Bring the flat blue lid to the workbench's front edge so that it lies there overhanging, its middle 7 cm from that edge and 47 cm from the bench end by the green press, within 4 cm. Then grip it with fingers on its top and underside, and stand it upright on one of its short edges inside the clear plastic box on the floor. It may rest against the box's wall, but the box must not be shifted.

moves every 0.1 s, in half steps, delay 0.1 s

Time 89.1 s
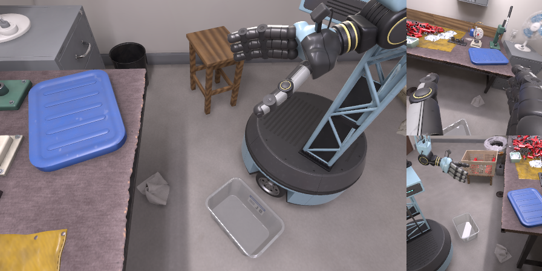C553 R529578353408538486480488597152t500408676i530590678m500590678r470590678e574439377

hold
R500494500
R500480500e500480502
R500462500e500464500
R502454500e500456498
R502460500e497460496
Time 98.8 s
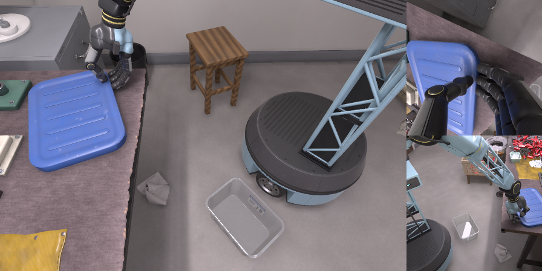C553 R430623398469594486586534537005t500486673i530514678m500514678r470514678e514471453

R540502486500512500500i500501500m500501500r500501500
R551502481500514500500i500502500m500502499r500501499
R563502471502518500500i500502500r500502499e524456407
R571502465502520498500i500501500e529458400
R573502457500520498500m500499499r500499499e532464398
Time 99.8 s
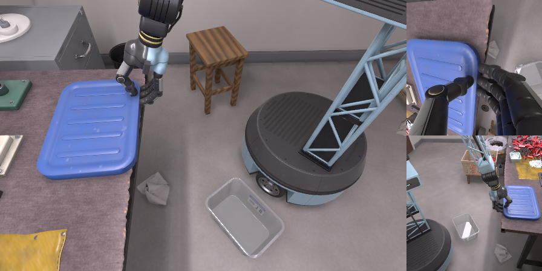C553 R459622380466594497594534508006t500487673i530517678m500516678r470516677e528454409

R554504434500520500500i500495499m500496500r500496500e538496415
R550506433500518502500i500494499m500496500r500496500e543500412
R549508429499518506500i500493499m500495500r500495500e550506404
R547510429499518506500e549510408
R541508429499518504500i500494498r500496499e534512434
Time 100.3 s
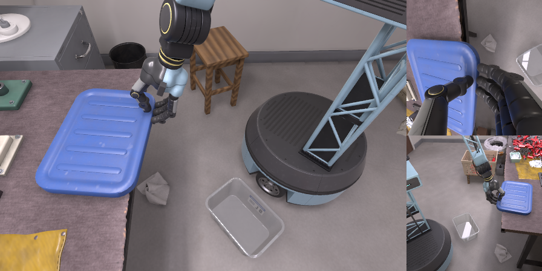C553 R470623365463593501592537493005t500486673i530514679m500514679r470514679e537453390

R534506426500518502500e518514460
R530504425500518502500e507516476
R527502421500516500500e502518479
R523502422498514500500e500520480
R521502420498514500500e500524478
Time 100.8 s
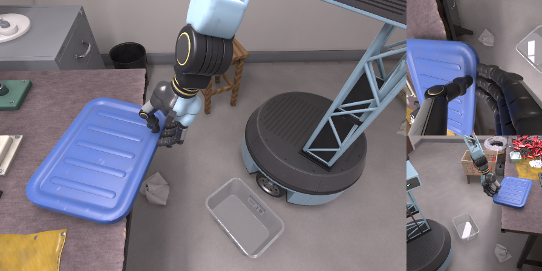C553 R477624346461592507590539479005t500485673i530513679m500514679r470513679e542456379

R516502419498514498500e502526477
R512500420500514498500e499530476
R510500420500512498500
R510496420499510496500
R508494429499508494500
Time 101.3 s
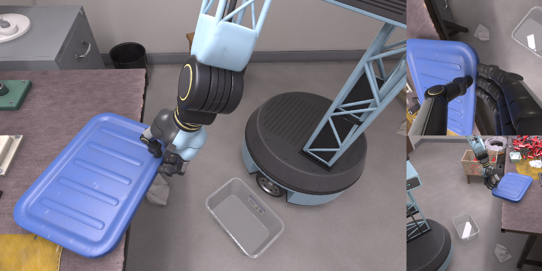C553 R481624326463592512586538468005t500485673i530513678m500514679r470513679e542463373

R504492440498506492500
R503494454499504494500
R502496469499502496500
R501498484
hold
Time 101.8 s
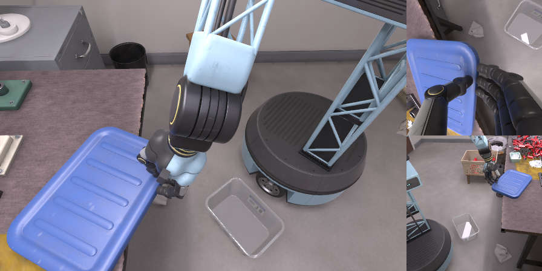C553 R482622313469594513587534463005t500485673i530513678m500514679r470513679e540469372

R500498500
hold
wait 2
R500494500t500504499i500501500m500501500r500501500
R500490500t500499500i500499500m500499500r500499500
R500486502i500501500m500501500r500501500
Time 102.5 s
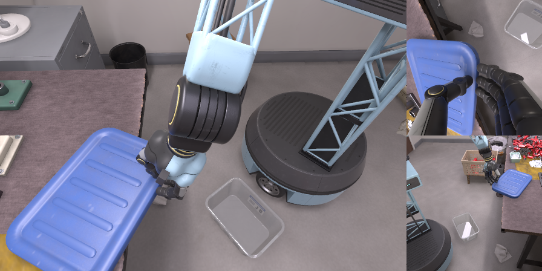C553 R482622313469594513587534464006t500485674i530514679m500515679r470514679e540469372

R502488502500498502500
R505490505499496506500t500498501i500502500m500502500r500502500
R510494508498492513500t500492501i500507499m500508499r500507499
R515500515498488521500t500488502i500510500m500510499r500510500
R520506520497484525500t500485502i500511500m500511499r500512500
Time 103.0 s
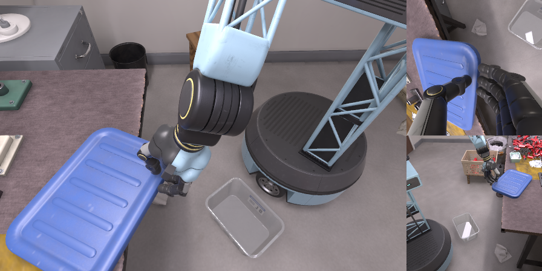C553 R483620314462592511586539467015t500481674i530518678m500519679r470518678e543466371

R522508520497482525500t500485501i500511500m500511500r500512500
R520506518498484523500t500486501i500511500m500511500r500511500e592488430
R518506517498486521500t500489500i500510500m500510500r500509500
R517506515498488519500t500494500
R515506515500490518500t500498500
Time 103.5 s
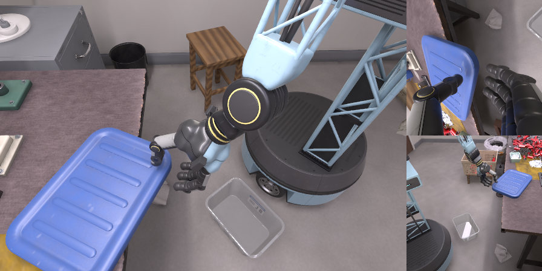C553 R487621319442582501580556478052t500461676i530535678m500536678r470535679e567461352

R513506516501490516500t500501500e508506490
R511506514499490515500t500501500e455502528
R509506514497490515500e417504556
R509506513497490517500e403514567
R510504510497488517500e407522566
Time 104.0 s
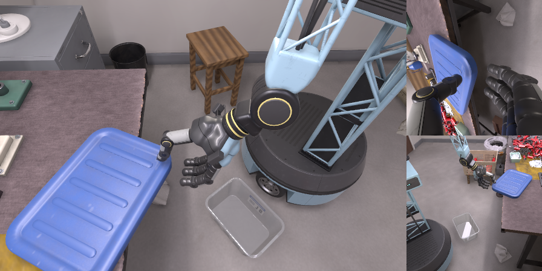C553 R490623322433574496574566484053t500461676i530536678m500537678r470536679e561462356

R508504511497488515500e418528559
R509508514497488517500e418540559
R510510518497484525500e411558563
R509510525496480529500e416570558
R503510524494478532500e428576547
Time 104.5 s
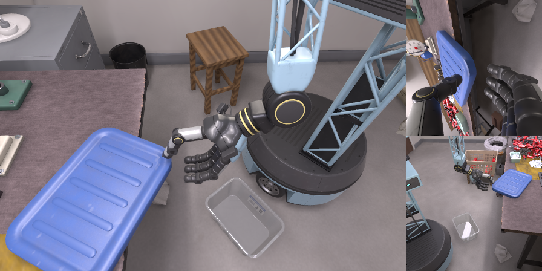C553 R492624326421559484561579492053t500461676i530536678m500537678r470536679e535474375

R494510522495478534500e442578536
R486510523495478534500e448582535
R482510522497476533500e448584543
R480508522497476535500e445588552
R478510523495478536500e445592562
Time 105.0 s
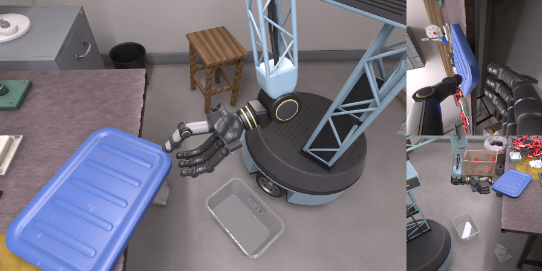C553 R489625330413535466537593499053t500461676i530536678m500537678r470536679e521493386

R478510523495478534500e453590561
R476510523497476533500e458586566
R476508521497476535500e461582571
R471510518497478533500e470578563
R458508502498482529500
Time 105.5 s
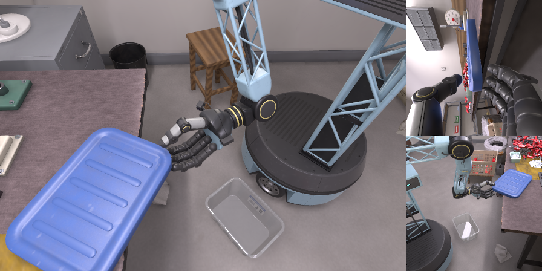C553 R483627334415508448510600500053t500461676i530536678m500537678r470536679e511514403

R451506488498486521500e483546546
R453504481
R463502487501498504500
R483498487
hold
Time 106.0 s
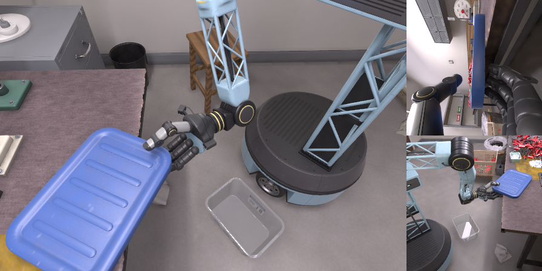C553 R474627330418500443500600500053t500461676i530536678m500537678r470536679e509520408

R499500504
hold
Re491518535
hold
hold
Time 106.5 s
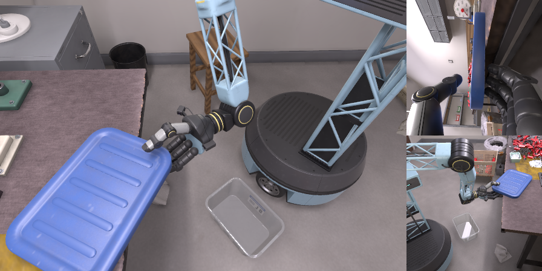C553 R473627331418500443500600500053t500461676i530536678m500537678r470536679e508522413

Rt500501500i500499500m500498500r500498500
Rt500505500i500495500m500495500r500495500
Rm500494500r500494500
Rt500505500i500495500m500494500r500494500
Rt500505500i500495500m500494500r500494500
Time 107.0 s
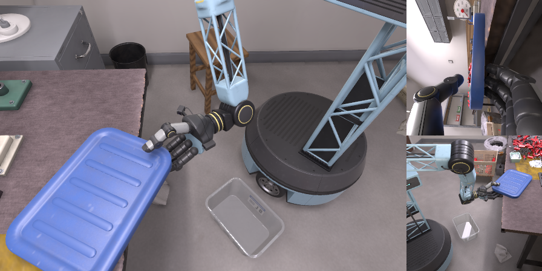C553 R473627331418500443500600500043t500465676i530532678m500531678r470530678e508522413

Rt500505500i500495500m500494500r500494500
Rt500505500i500495500m500494500r500494500
Rt500505500i500495500m500494500r500494500
Rt500505500i500495500m500494500r500494500
Rt500505500i500495500m500494500r500494500
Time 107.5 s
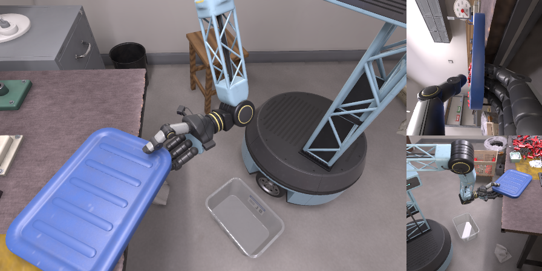C553 R473627331418500443500600500028t500472676i530525678m500523678r470522679e508522413

Rt500505500i500495500m500494500r500494500
Rt500505500i500495500m500494500r500494500
Rt500505500i500495500m500494500r500494500
Rt500505500i500495500m500494500r500494500
Rt500505500i500495500m500494500r500494500
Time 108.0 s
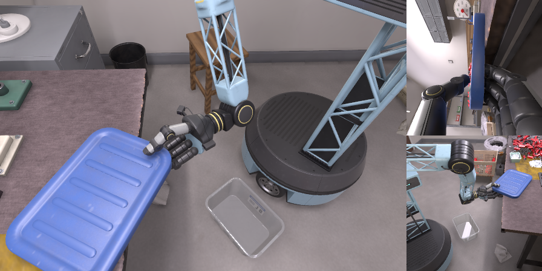C553 R473627331418500443500600500011t500479676i530517678m500513678r470513679e508522413

Rt500505500i500495500m500494500r500494500
Rt500505500i500494500m500495500
Rt500505500i500494500r500498499
Rt500502500i500494500
Rt500508496i500497498m500494497r500493497
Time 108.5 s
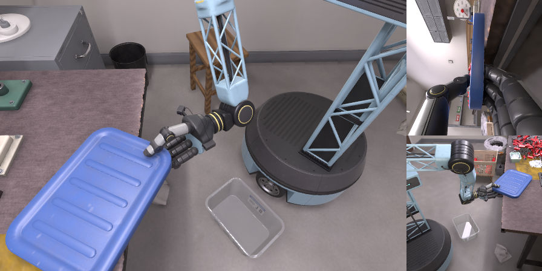C553 R473627331418500443500600500001t500485676i530510678m500509679r470509679e508522413

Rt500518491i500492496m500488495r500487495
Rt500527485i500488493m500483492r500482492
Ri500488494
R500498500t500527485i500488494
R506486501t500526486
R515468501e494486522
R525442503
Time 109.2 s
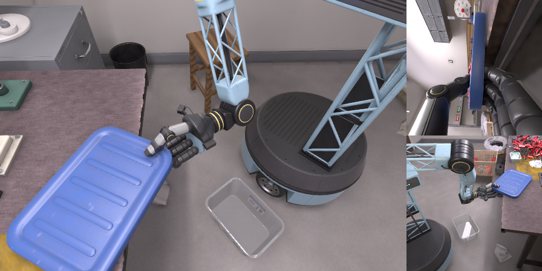C553 R474626331418500443500600500000t500487675i530508677m500507678r470507678e508521413

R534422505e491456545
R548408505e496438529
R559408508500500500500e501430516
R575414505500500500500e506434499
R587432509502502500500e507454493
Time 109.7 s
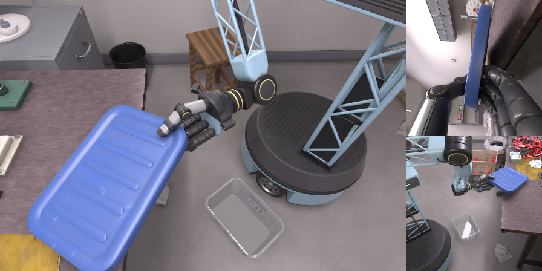C553 R486605332418502443502600502000t500486675i530508677m500507678r470506678e507507420

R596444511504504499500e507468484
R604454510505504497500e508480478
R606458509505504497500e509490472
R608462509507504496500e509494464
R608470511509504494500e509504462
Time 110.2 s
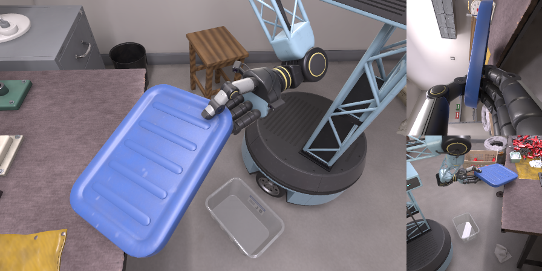C553 R512592334417510445507599508000t500486675i530508677m500507678r470506678e509497417

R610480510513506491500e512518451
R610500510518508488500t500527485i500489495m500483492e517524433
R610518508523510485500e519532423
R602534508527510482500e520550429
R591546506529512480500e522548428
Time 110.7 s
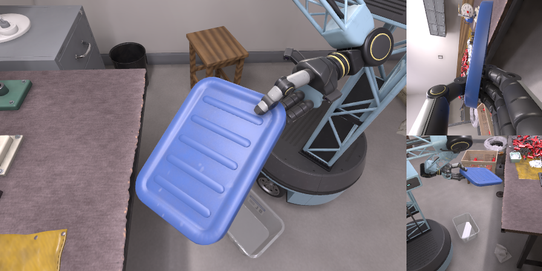C553 R540592337416528453519595523000t500486675i530508677m500507678r470506678e512500404

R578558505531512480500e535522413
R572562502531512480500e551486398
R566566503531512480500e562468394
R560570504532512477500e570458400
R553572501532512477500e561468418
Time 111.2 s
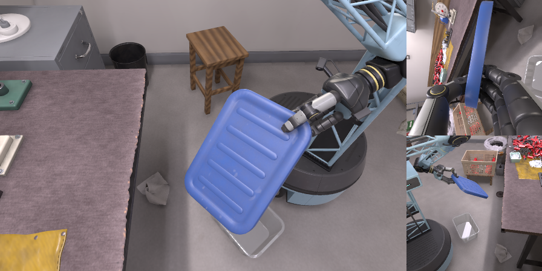C553 R560609339421556474541579546000t500486675i530509677m500507678r470506678e525500377

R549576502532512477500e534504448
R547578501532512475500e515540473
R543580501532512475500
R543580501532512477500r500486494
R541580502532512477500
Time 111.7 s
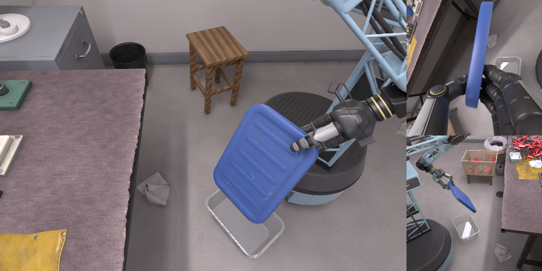C553 R571628340432573498558556559000t500486675i530509677m500507678r470506678e530505369

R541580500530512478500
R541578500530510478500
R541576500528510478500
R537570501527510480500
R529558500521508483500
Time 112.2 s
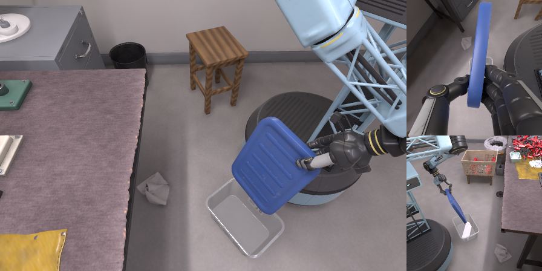C553 R582649341449582525573526563000t500487675i530509677m500507678r470505678e532523365

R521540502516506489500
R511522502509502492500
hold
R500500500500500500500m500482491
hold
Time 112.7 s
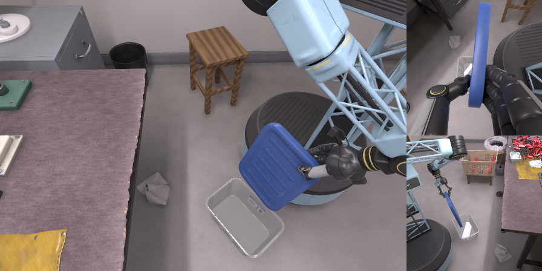C553 R586656341456583535576514563000t500487675i530509677m500507678r470505678e534532364

hold
R500504500
R500518500e500522500
R500534502e500540500
R500548502e500552500
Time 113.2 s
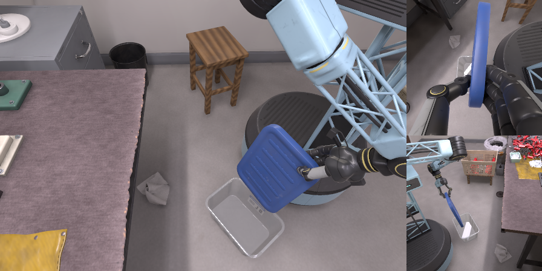C553 R586659341456583535576514563000t500487675i530509677m500507678r470505678e534534364

R500554500e504554497
R502554500e504552497
R500544500e504544497
R500536500e502536498
R500536500e502538498
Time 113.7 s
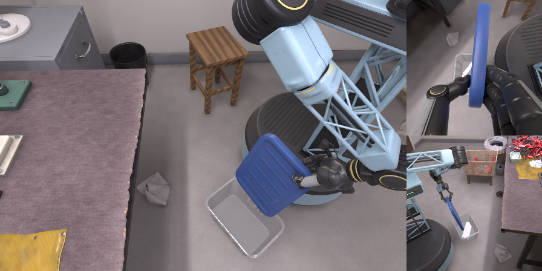C553 R586673341456583535576514563000t500487675i530509677m500507678r470505678e534549364

R502540500e502542498
R500538500e500540498
R500528500e498532500
hold
hold
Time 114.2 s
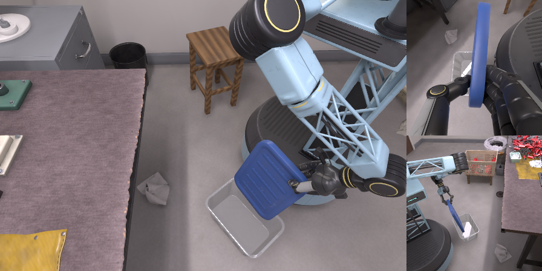C553 R586681341456583535576514563000t500487675i530509677m500507678r470505678e534557364

hold
hold
hold
R501510504500498498500
R502524510497494495500
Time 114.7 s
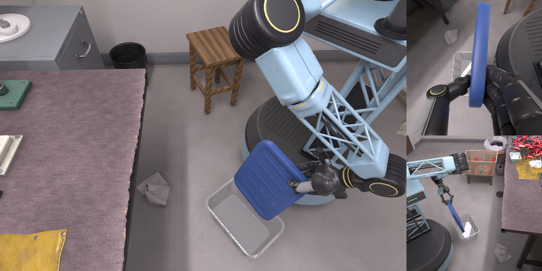C553 R586682341457583534576514563000t500487675i530509677m500507678r470505678e534558364

R502544512494492491500
R502560510494492489500
R502578508496494493500
R501588504
R502592500e533536471
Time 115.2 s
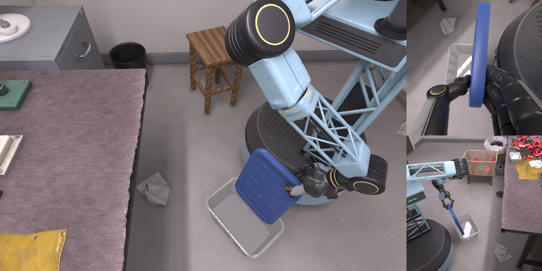C553 R587699343461587529574511567000t500487675i530509677m500507678r470505678e534568367

R500590500i500488495m500481490e547512450
R500580500e549508449
R500570500e546508456
R500554500e543498459
R502536498e539490461
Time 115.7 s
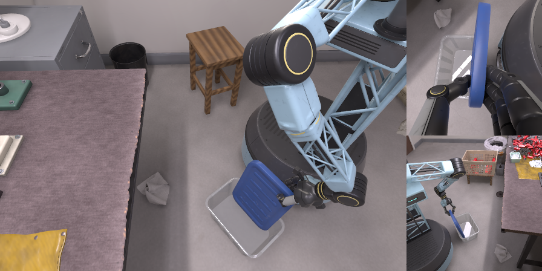C553 R586720344460587529574511567000t500487675i530509677m500507678r470505678e546571355

R502516498e522488477
hold
hold
hold
R500502502
R500506502
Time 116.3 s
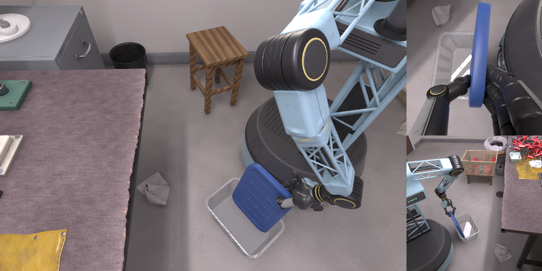C553 R587722343461587529574511567000t500487675i530509677m500507678r470505678e548570352

R500510500
R500512498e512498489
R500512500e517496484
R500498500e495504505
Rt500526486i500486494m500484493r500485493
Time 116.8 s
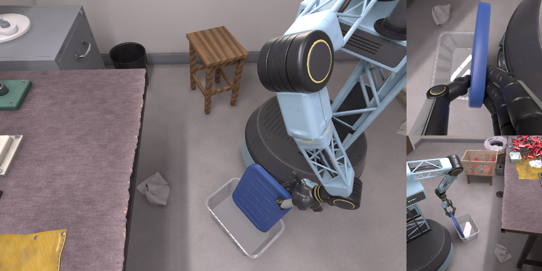C553 R587723343460587529574511567000t500487675i530509677m500507678r470505678e550570351

hold
hold
hold
hold
R500500500
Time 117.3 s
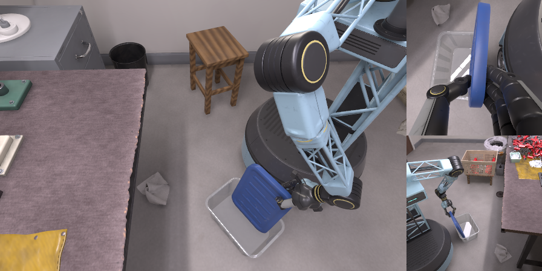C553 R587723343461587529574511567000t500487675i530509678m500507678r470505678e549571352

R500506498498498500500e510492490
R500510498e515492485
R500498500500500500500e495504505
hold
hold
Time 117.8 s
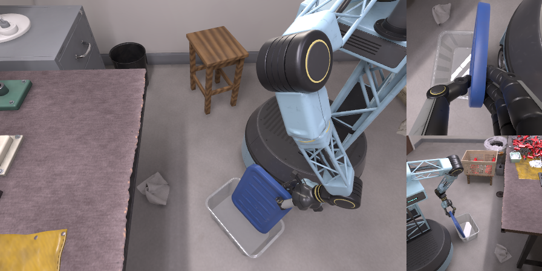C553 R587723343461588528574511567000t500487675i530509678m500507678r470505678e550570351

hold
hold
hold
R500496498
R500492498
R500492498502500500500
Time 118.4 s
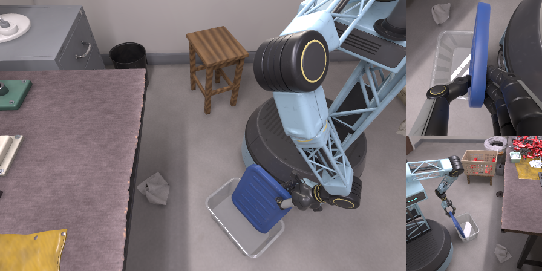C553 R587723343461588528573511567000t500487675i530509678m500507678r470505678e548571352

R500496498504500497500
R500500498505502497500
R500502498506502499500
R502504500
R502506500
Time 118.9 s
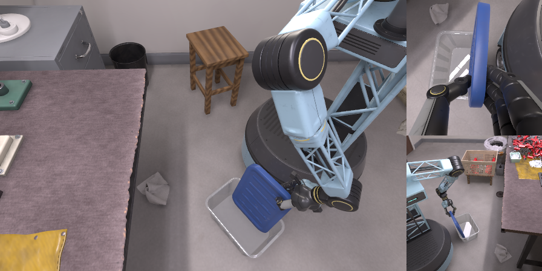C553 R586723343463587532574507567000t500487675i530509678m500507678r470505678e548571353

hold
hold
hold
R500504502500500500500t500513494i500493497m500492497r500492497e507496493
R503504504t500499500i500499500m500499500r500499500e512490487
R503504504i500501500m500501500r500501500e510492490
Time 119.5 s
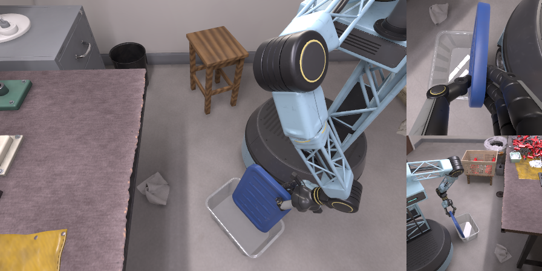C553 R587723343463587531574507567000t500486675i530510678m500507678r470505678e549570351

R505504505
R507502505t500500499i500501500m500501500r500501500
R507500507i500501500m500501500r500501500
R507500507t500496500i500505500m500505500r500505500
R507500507t500490500i500510499m500512499r500512499
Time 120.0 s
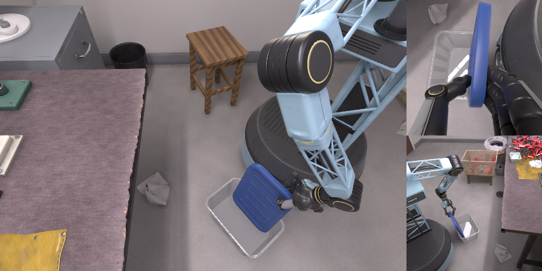C553 R588724344463587532574507567002t500484675i530512678m500510679r470507678e550570351

R507500505t500487501i500512500m500514499r500516500
R505500503t500486501i500512500m500514500r500516500
R503500504t500487501i500511501m500512501r500514501
R502498502t500488500i500511500m500511500r500512500
R504492497t500488500i500511500m500511500r500512500
